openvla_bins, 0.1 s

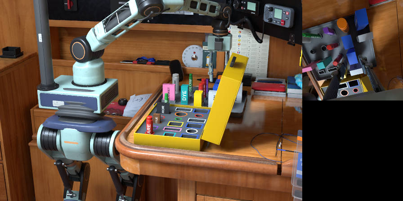R 289 -102 1995, 1 94 34, 96 8 -26, 46. Base. Camera 720, -1 -94 -34

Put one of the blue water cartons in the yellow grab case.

127 134 129 128 128 128 85 128 128 128
